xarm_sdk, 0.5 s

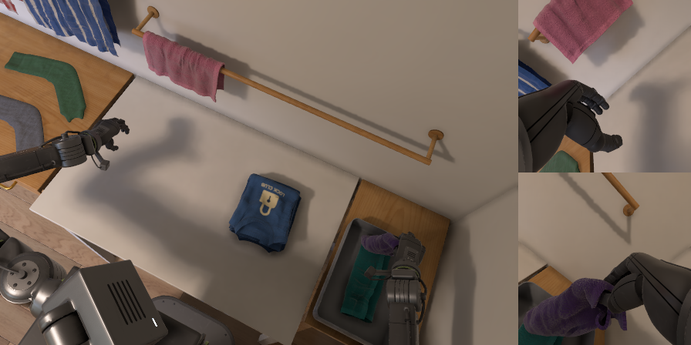R 559 -472 1006, 42 0 -91, 91 0 42, 2, tips 9 35 103, 14 50 105, 2 50 106, -11 44 102, -23 45 92. L 496 370 963, 26 0 -96, -96 0 -26, 43, tips 13 -12 105, 18 -67 105, 3 -68 105, -11 -68 102, -23 -69 92. Base. Camera 118 -185 1999, 41 12 -90, 44 -90 8
right.set_servo_cartesian([558.7, -472.2, 1006.4, 155.3, 0.0, 89.7])
right.set_gripper_position(21)
right.move_thumb(8.9, 35.5, 102.7)
right.move_index(13.7, 50.0, 105.4)
right.move_middle(2.3, 50.2, 105.5)
right.move_ring(-10.9, 44.2, 102.4)
right.move_little(-22.8, 44.6, 91.9)
left.set_servo_cartesian([496.4, 369.9, 962.9, -164.8, 0.3, -90.1])
left.set_gripper_position(455)
left.move_thumb(12.6, -11.6, 104.5)
left.move_index(17.7, -66.9, 105.2)
left.move_middle(2.9, -67.7, 105.4)
left.move_ring(-11.0, -68.0, 101.9)
left.move_little(-23.5, -69.4, 92.1)
base.move(0.0, 0.0, 0.0)

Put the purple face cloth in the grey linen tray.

right.set_servo_cartesian([521.9, -472.5, 983.6, 157.1, -0.1, 89.7])
right.set_gripper_position(0)
right.move_thumb(16.7, 61.9, 88.3)
right.move_index(16.5, 31.6, 97.5)
right.move_middle(3.5, 40.9, 101.1)
right.move_ring(-10.6, 44.0, 102.4)
right.move_little(-22.8, 44.5, 91.9)
left.set_servo_cartesian([496.5, 369.7, 962.9, -164.8, 0.2, -90.1])
left.set_gripper_position(459)
left.move_thumb(12.8, -12.1, 104.5)
left.move_index(17.6, -66.3, 105.3)
left.move_middle(3.0, -66.9, 105.4)
left.move_ring(-10.9, -68.1, 101.9)
left.move_little(-23.4, -68.6, 92.1)
base.move(-0.1, 0.0, 0.0)
